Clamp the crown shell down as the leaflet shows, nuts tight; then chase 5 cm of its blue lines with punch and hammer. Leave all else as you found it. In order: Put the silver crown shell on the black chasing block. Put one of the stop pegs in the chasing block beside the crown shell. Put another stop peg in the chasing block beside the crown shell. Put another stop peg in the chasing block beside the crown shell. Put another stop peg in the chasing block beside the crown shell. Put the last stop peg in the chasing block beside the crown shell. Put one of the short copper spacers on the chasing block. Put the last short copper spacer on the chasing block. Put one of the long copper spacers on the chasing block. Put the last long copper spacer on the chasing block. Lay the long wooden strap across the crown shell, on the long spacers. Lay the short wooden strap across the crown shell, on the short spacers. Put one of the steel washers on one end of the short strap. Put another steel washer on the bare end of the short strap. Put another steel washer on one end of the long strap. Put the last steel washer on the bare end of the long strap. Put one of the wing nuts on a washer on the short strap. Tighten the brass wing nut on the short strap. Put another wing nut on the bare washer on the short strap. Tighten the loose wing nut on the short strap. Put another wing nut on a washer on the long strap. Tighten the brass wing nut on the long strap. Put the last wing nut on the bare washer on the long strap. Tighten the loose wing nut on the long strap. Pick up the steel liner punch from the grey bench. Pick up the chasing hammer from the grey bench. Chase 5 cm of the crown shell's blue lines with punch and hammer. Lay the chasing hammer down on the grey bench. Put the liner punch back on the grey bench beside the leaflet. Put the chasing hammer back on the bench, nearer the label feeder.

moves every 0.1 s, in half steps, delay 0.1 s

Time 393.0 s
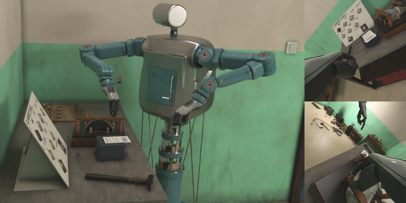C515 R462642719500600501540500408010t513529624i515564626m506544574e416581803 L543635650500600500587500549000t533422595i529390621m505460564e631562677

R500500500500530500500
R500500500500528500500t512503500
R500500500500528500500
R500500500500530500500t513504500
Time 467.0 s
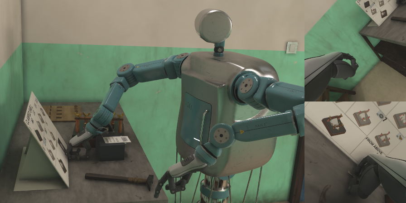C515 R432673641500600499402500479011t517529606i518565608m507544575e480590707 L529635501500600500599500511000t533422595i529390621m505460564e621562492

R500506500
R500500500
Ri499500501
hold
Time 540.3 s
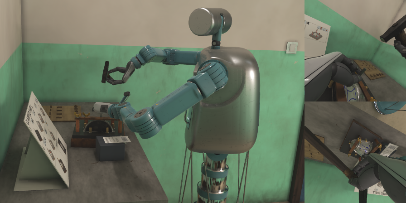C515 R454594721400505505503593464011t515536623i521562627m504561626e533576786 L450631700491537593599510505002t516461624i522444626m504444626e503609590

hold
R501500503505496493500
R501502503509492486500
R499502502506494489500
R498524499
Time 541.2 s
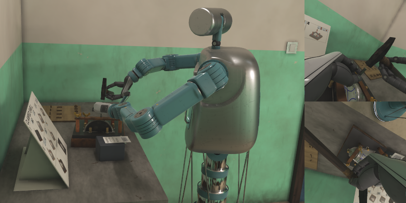C515 R452619721401512502510594468011t515535624i521562627m504559626e534586784 L450631700491537592599510506002t516461624i522444626m504444626e503609590

R513310507t497523490i500483495 L503494499
R511422500i499485495m501484492 L504494501
R504490501500502500500 L507498505500502506500
R508498503499502504500t502522490 L511500504498504512500
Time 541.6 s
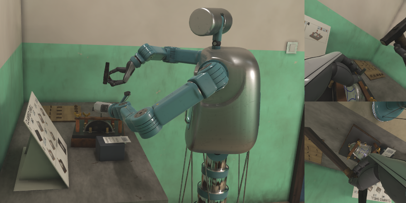C515 R454595721401512501511594468011t516537623i521563627m503561626e533573786 L450630700491537593599510506002t516461624i522444626m504444626e503609590

R515498501500502506500 L511504498499504510500
R517500500500500506500 L506508496
R515502501498500506500
R512502502498502506500
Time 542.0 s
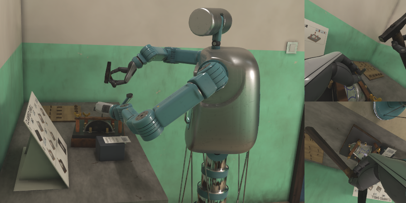C515 R456595722400509503508594468010t516536623i520563627m503561626e534574787 L452631700491537592599516503002t516461624i522444626m504444626e505611590

R508500501
hold
hold
hold
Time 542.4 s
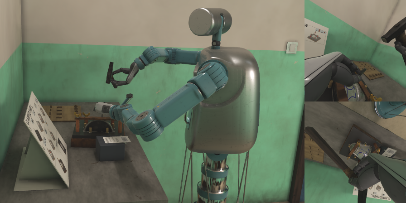C515 R458595722400506503505594468010t516536623i520563627m503561626e535575788 L452631700491537592599516503002t516461624i522444626m504444626e505612590

L499498502
L499494502
L501494503502500501500
L502498501504500501500
L503504499504500501500
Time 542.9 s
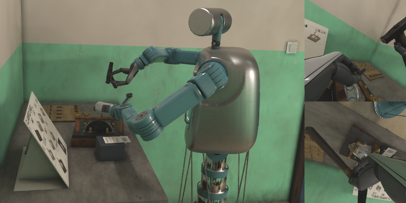C515 R458595722400506503505594468010t516536623i520563627m503561626e535575788 L452631701491537593599516503002t516461624i522444626m504444626e505611590

L499506497
L499504497
hold
hold
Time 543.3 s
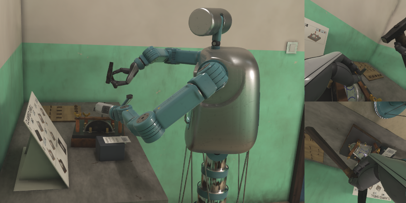C515 R458595722400506503505594468010t516536623i520563627m503561626e535575788 L452631701491535593599517504002t516461624i522444626m504444626e506613590

R498502499504500499500
R498504499511500498500
R498502499513502498500
R498502499513502498500
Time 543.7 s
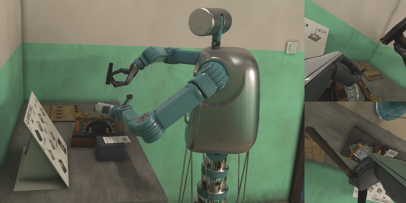C515 R458596722400507504506596473010t516536623i520563627m503561626e534575787 L452631700491535593599517504002t516461624i522444626m504444626e506613590

hold
R498524499
R484638492500502500500
R477722486
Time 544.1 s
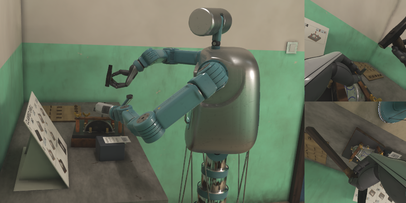C515 R458598722400507505506597477010t516536623i520563627m503560626e533575786 L452631700491535593599517504002t516461624i522444626m504444626e506613590

R498556495
R523336508
R523310508t492520492i501485496m501490495 L503496499
R512420502t492520491m501487493 L502494501501500498500
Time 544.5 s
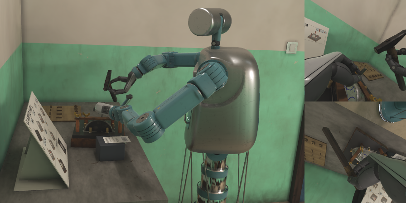C515 R457600722400507506505597477009t521537623i519564627m503558625e532580785 L452631700491535593599517504002t516461624i523444626m504444626e506613590

R494486500501498498500t491521491 L490494503501498492500
R485494499499498496500t492521490m502486493 L485494499500498487500
R488494498499498496500t495522490i500487496m503484492 L491498497
R488494498501500496500t499522490 L498504495
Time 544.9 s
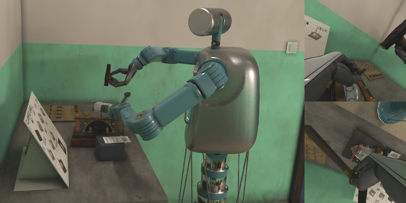C515 R456596722401510505509597477011t513536623i520562627m501561626e532574785 L450630700492535593599511505002t516461624i522444626m504444626e505611590

R488494498501500496500 L501506498
R488494498499498496500 L498502499
R492496497
hold
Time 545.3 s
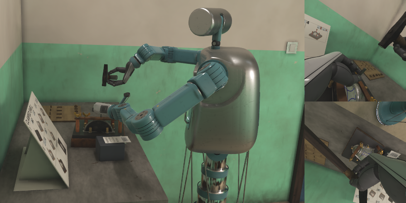C515 R454595721401513504512597478011t512536623i520562627m501561626e530573783 L450631700492535593599510505002t516461624i523444626m504444626e505611590

hold
hold
L500498500
L499494502501500498500e494490500
L493494502502498494500e489484502
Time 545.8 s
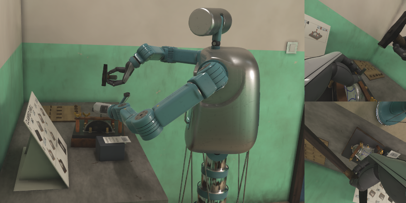C515 R454595721401513503512597478011t512536623i520562627m501561626e530573783 L450631700492536593599510505002t516461624i523444626m504444626e504611590

L487496500502498488500e488484504
L490502499
L496506499
L501506498
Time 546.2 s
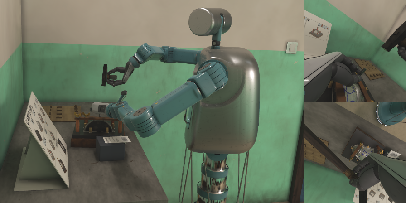C515 R454595721401513504512597478011t512536623i520562627m501561626e530572783 L448630700493535593600505506002t516461624i522444626m504444626e503608590

hold
hold
R491498501494498498500
R485496501487496495500
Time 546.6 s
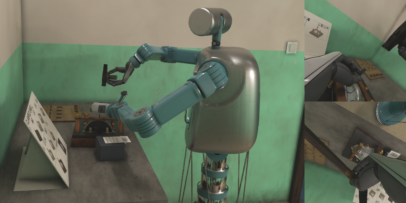C515 R454595721401513503512597477011t512536623i520562627m501561626e530573783 L448631700493535593600505506002t516461624i523444626m504444626e503609590

R480494502485496495500
R482494502484496497500
R489496502490496499500
R496522501
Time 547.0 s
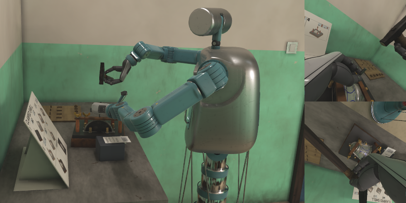C515 R450595721401517499516593468011t512536623i520562627m501561626e531573784 L448631700493535593600505506002t516461624i523444626m504444626e503609590

R498638493
R504722489e515608488
R505556498e504520499
R502334507 L500502500
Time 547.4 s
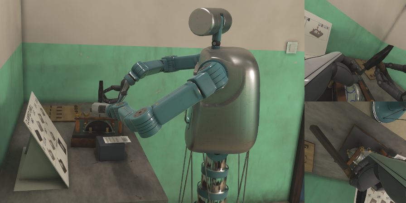C515 R449619720401516499516593468011t513535623i520562627m501559625e533585783 L448631700493535593600505506002t516461624i523444626m504444626e503609590

R499308504t499520492i500484496 L501498498
R503420497t504520492i500486496m503483491 L500494500500498500500
R496488501499500497500t505520492 L497496503501490498500
R489494500499500497500 L495496502503482499500
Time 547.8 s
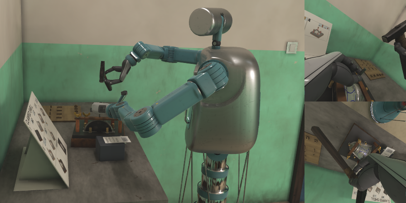C515 R450595721401517498517593468010t515535623i520563627m500559625e531572785 L448631700493535593600505506002t516461624i523444626m504443626e503608590

R490494499501500498500m504487493 L496498499503478499500
R491496497501498496500t500521492 L494498498501478498500
R490500499 L496504499501486498500
R489498500499500496500 L500506500
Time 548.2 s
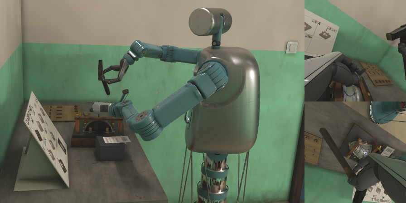C515 R447595721402520497519593468010t518535623i520563627m500556624e530572783 L446630700479534591598503522002t516461624i523444626m504443626e505612593

R490498499499500496500 L501504498
R490496499
hold
hold
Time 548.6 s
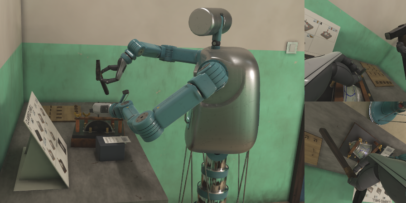C515 R445595721402522497522592468010t518535623i520563627m500556624e529571782 L446631700478534591597503523002t516461624i523444626m504443626e505614594

hold
Rt497502500i501490497m503495498
Rt499514496i501482494m504497499
Rt501526490i500476491m504493498
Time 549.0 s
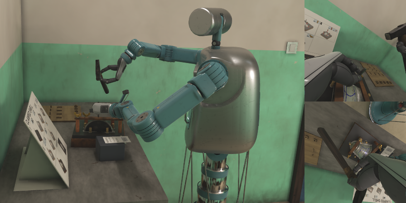C515 R445595721402522497521592468011t518534624i520563627m501556624e529571782 L446631700478534591597503523002t516461624i523444626m504443626e505614594

Rt503533486i498478491m502491496
Rt506532486m501487494
Rm501485493
Rt507531486m501487494
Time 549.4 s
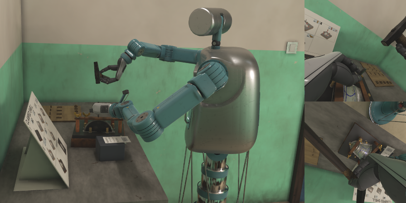C515 R445595721402522497521592468010t515533624i516559626m504558625e529571782 L446631700478534591597503523002t516461624i523444626m504444626e505614594

hold
hold
Rt501530486i504486495
Rt499530486m501490495
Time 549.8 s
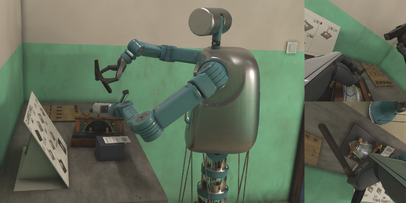C515 R445595721402522497521592468009t520534624i515560626m504557625e529571782 L446631700478534591597503523002t516461624i523444626m504444626e505614594

Rt496529487
Rt495528487i501482494m501488494
Rm500486493
Rt497527487
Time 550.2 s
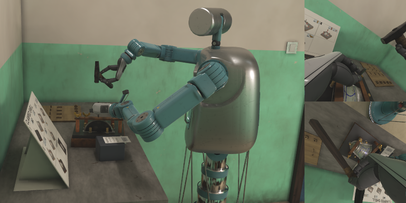C515 R445595721402522497521592468010t516537623i518563627m504561627e529571782 L446631700478534591597503523002t516461624i523444626m504444626e505614594

hold
hold
hold
R499498497506494500500
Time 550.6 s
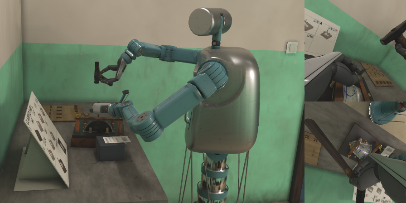C515 R445595721402522497521592468010t514537623i517563627m502561627e529571782 L446631700478534591597503523002t516461624i523444626m504444626e505614594

R499498496509488503500
R499500496511488504500
R499500497511488504500
hold
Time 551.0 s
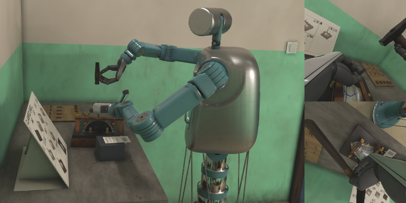C515 R445595720402520492522595476010t514537623i517563627m502561627e528570782 L446631700478534591597503523002t516461624i523444626m504443626e505614594

R503522499
R510640495
R518722491
R507554498500500500500 L499504502
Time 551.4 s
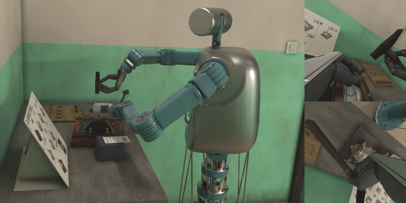C515 R446614719403520490522595478010t514537623i517563627m502561627e529576782 L446631699478534591597503523002t516461624i523444626m504443626e505614594

R492336506
R487308502t496522489i502486496 L503498499
R499420497m502483492 L504494501499500502500
R503488503499500502500t501523490 L507496505495502507500
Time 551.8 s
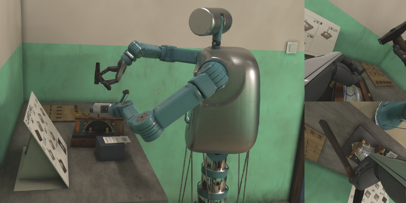C515 R445595719403520490522595479009t517538622i517565627m502561627e529571782 L446631699478534591597503523002t516461624i523444626m504443626e505614594

R509496505498500506500 L513496507496504511500
R516498501500502506500m504484492 L513500500497504509500
R517498500500502506500 L505506498
R515500501500502506500
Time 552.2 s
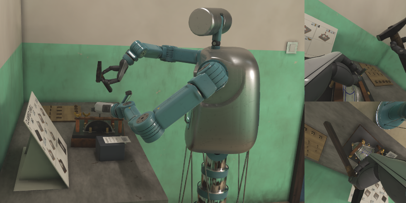C515 R447595720402517490519596478009t518539623i517565627m501559626e530571783 L448630700478535591597509521002t516461624i523444626m504443626e506614594

R514502503498502506500
R510502501499500504500 L501502498
hold
hold
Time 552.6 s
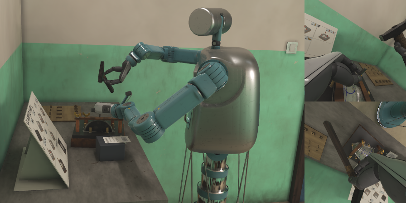C515 R450595721401513491515596478009t519539623i517565627m502560626e532572785 L448631700478535591597509520002t516461624i523444626m504443626e506615594

hold
R500498500
R500498500504500499500
R500496500513498500500
R498496499519494500500
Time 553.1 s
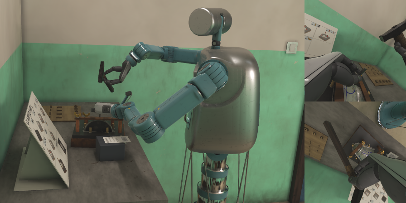C515 R449595721401514491515597480009t519539623i517565627m502560626e532572785 L448631700478535591597509520002t516461624i523444626m504443626e506615594

R500496500523494502500
R500494500523494502500
R501496498521494501500
R500496500515496501500
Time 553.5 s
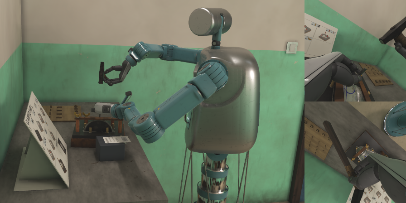C515 R449594720402514489515599495009t519539623i517565627m502560626e530570783 L448631700478535591597509520002t516461624i523444626m504443626e506615594

hold
R499576497e502530501
R499710491
R505660491
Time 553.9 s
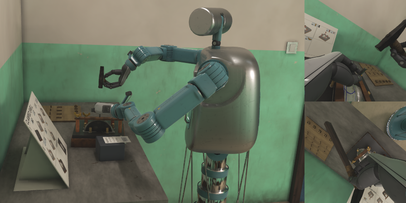C515 R449605720402514489514599501009t519539623i517565627m502559626e529571782 L448631700478535591597509520002t516461624i523444626m504443626e506615594

R504424501
R500298506t493520491i502486497 L501498498
R504366501t496520491m502485492 L503494499
R496466501501500496500 L495494502501498496500
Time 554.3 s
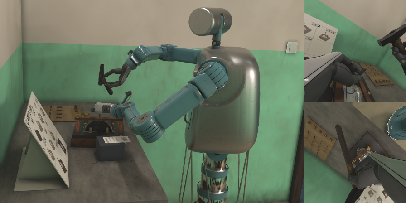C515 R449598720402514488514599501007t522541622i517567627m502558626e529570782 L448631700478535591597509520002t516461624i523444626m504444626e506614594

R483498500500498494500t497520491 L486496504501496490500
R479496499500498494500 L481498500501496485500
R480496497501498492500 L480498497501496484500
R478496497501498492500 L484500497503496486500
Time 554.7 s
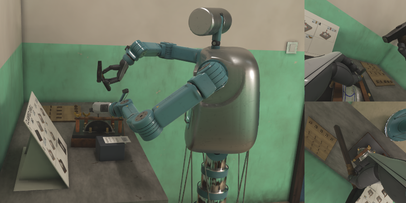C515 R446594720403519487519598502007t522540622i517567627m501558625e528567781 L445630700478536591597501523002t516461624i523444626m504443626e505613594

R477498498499498491500 L493506495
R477498498499498491500 L499506497
R479498499501498492500
R484498499502498494500
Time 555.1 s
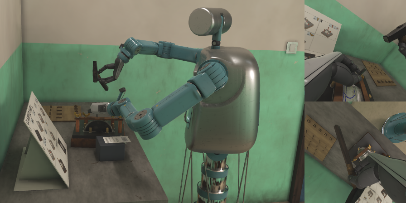C515 R441594720404525486525597503007t522540622i517567627m501558625e525566777 L444631700479536591597497524002t516461624i523444626m504443626e504612595

R492498499 L501502498
hold
hold
hold
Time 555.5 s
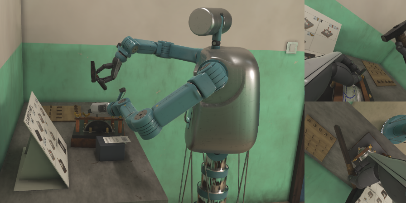C515 R440594719405527485527596504007t522540622i517567627m501558625e523565776 L444631700479536591597497524002t516461624i523444626m504443626e504612595

Ri504499499m500503499
Ri504492498m499508499
Rt497518492i503489498m499508499
Rt499513494i501485497m500503498
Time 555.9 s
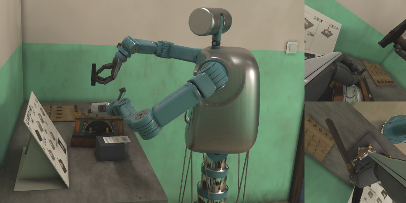C515 R440594719405527485527596503010t519546621i521572628m500569626e523565776 L444631700479536591597497524002t516461624i523444626m504443626e504612595

Rt503512494i500486497m501493497
Rt505512494i500487497
Rt506512495m501493498
hold
